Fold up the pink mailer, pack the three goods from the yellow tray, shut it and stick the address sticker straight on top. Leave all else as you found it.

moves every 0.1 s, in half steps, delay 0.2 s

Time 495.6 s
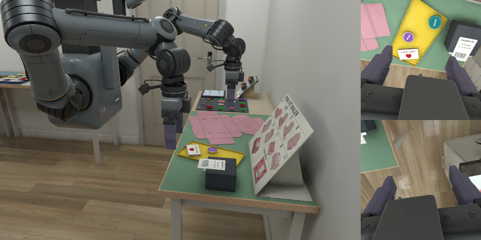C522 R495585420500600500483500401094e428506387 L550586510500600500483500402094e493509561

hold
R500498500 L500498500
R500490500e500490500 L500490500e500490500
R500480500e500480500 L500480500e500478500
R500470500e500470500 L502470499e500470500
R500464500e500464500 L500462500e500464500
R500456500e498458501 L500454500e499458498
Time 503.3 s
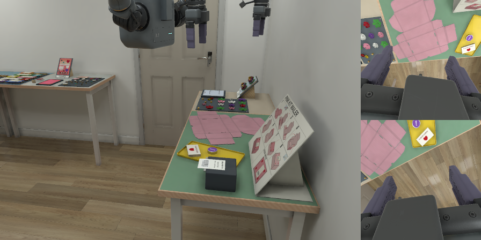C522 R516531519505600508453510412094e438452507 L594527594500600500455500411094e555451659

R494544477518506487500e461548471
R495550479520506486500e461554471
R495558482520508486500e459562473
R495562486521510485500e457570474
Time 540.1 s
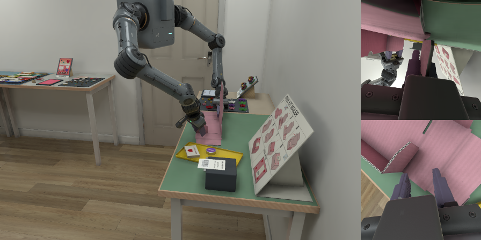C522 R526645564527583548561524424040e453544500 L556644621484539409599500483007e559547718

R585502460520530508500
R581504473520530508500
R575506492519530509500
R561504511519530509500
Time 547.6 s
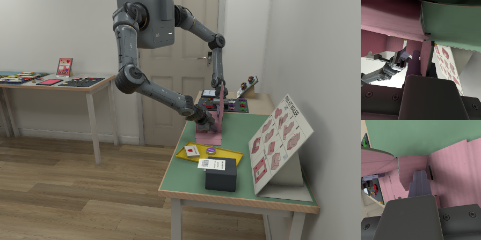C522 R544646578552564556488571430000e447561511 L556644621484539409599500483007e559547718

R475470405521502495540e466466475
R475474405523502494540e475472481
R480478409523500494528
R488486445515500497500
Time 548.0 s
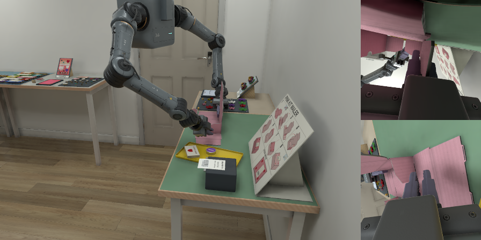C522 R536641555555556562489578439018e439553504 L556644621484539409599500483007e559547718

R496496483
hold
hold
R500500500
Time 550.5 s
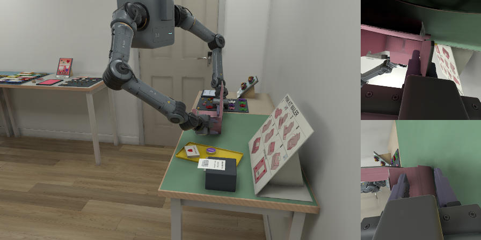C522 R543634558565541564495586450046e438557507 L556644621484539409599501483007e559548718

R504496561485512493500
R505508560479510495500
R504512548474506498500
R501510529471502501500
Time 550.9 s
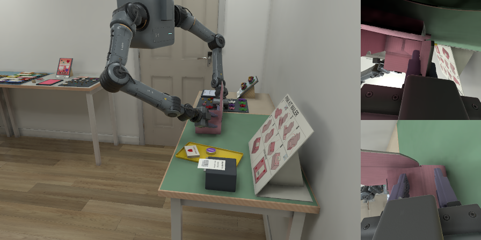C522 R544632572573544553494581441046e434560509 L556644621484539409599501483007e559547718

R500506514467500501500
R500508510466498504500
R500508507465498505500e518502502
R501506504463500504500e518504505
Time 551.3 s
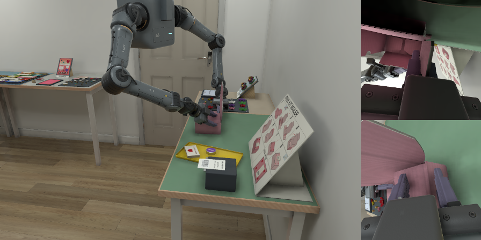C522 R545633577574553541493567426046e435563512 L556644621484539409599501483007e559547718

R499508506463500504496
R499510506465500505500
R500508503466500504500
R501508502465500502500
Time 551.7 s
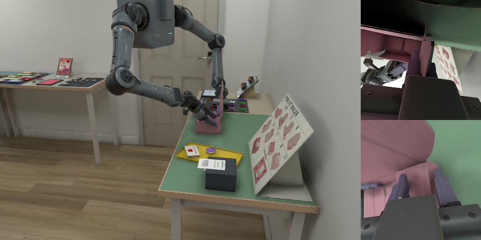C522 R545635579572565524492542410046e438564514 L556644621484539409599500483007e559547718

R500514500470500502500
R499522496480500502494
R498528494490500502500
R499530496494502502500
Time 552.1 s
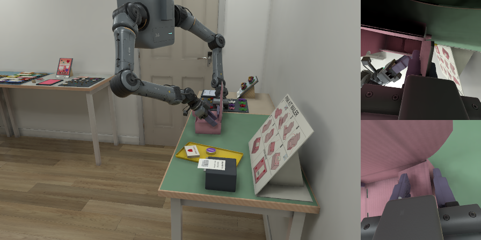C522 R545637579571570508491520402037e442568517 L556644621484539409599500483007e559547718

R499530498491500501500
R499528498484500501500e519510513
R499522491475500503482
R498512477468500503500
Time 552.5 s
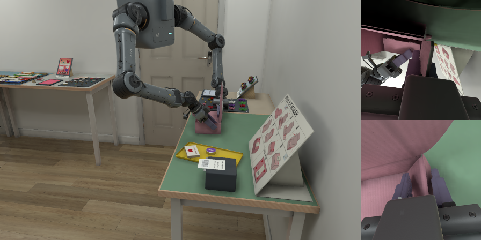C522 R545643578570571503491513401036e443570520 L556644621484539409599500483007e559547718

R498506477468500503490
R497506475471502503500
R497506478478504503500
hold
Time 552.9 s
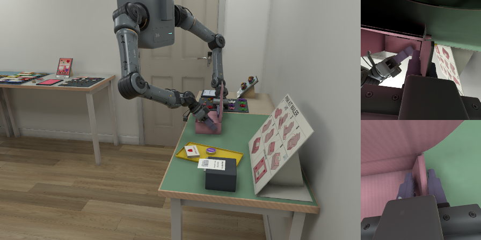C522 R545644577569571490492495400026e448572523 L556644621484539409599500483007e559547718

R499510484488502504490
R499510484490502502490
R498508487490502502490
R500502493492500503492
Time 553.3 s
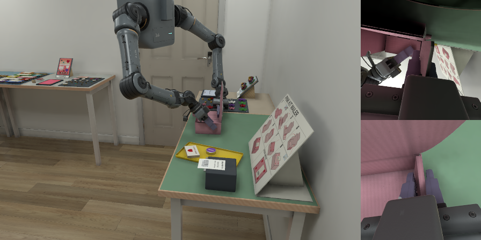C522 R545643576569571487491490401020e450572524 L556644621484539409599500483007e559547718

R500500493494500502493
R500500493496502501493
R500502493
hold
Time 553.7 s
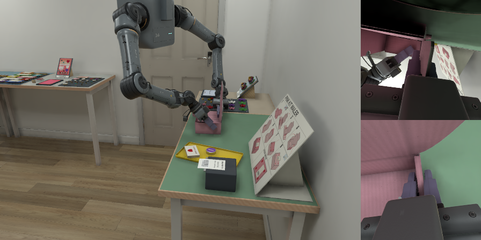C522 R545643575569571485491488401015e450572524 L556644621484538409599500483007e559548718

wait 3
R500518493
R500532493496500501505
R498538494
R498542494
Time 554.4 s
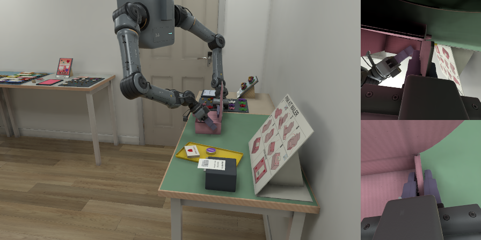C522 R545644575569571485490489401015e450572524 L556644621484539409599500483007e559547718

R498542494
R497534495495500503490
R497536495494500502492
R497536495
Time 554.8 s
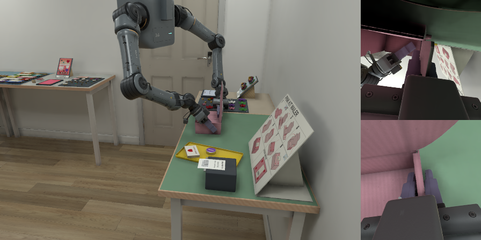C522 R545647575569571485490489401017e450573525 L556644621484539409599500483007e559547718

R497534495
hold
hold
hold
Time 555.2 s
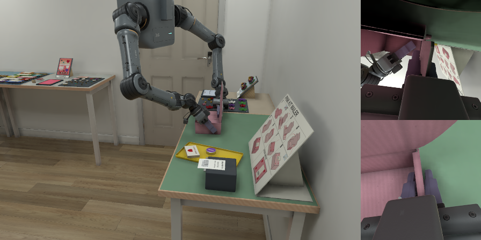C522 R545648575568572486491489401016e450574525 L556644621484539409599500483007e559547718

hold
R499520498508500497500e497498495 L498504504502500499523
R500506503521500495500
R500502503515498494500
R501502494505498494493 L502504499
R514502471501500494493 L518500473499502498500
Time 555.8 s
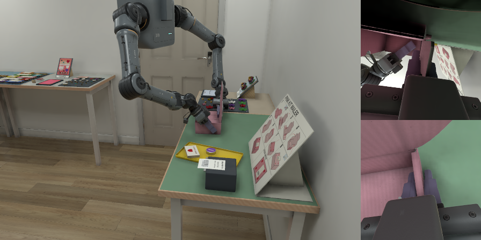C522 R545648576567574491490497401014e448573523 L556644621484539409599500483007e559548718

R527504444499504496493 L533498445499504498500
R537504430499504496500 L541498430500504500500
R538504432499502496500 L541500432500504500500
R535504434499502496500e509484484 L538502436500504500500
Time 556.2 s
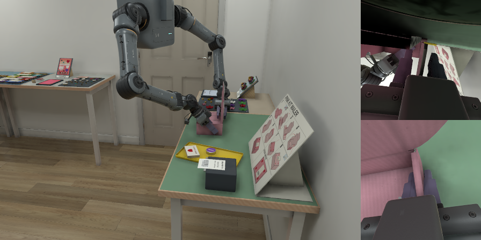C522 R547648570568573492488500401014e447571521 L560644615483539409598500482030e560549714

R533504433499504496500e510484483 L538502436500504500500
R537502430499504496500 L539500434500504500500
R533502435499504496500 L538500446503504500500
R520504462 L529498507510498498500
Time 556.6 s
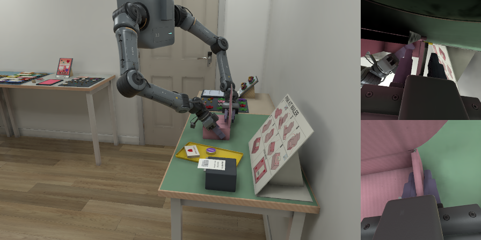C522 R554648556567573490485500401013e449568518 L569644601480539410598500478030e562552702

R507504485 L516500572517490496500
R501504502500500497500 L493504591515490497500
L469506563509494499500
L449508521500496500500
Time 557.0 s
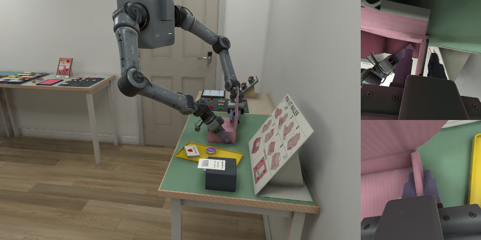C522 R559648547567573488484499401013e450567517 L575644601482545413598500480030e565548701

L442510494493498500500
L446512465491500501500e491526477
L464510442492502503500e495528457
L488504430494502502500
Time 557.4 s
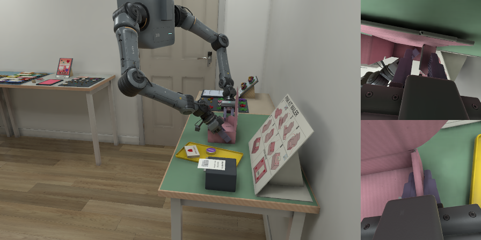C522 R559648548567573489484500401013e450567517 L566645608486546412599500484030e563548709

L505504433494500502500
L517502444494500502500
L520500459496500501500
L512488482
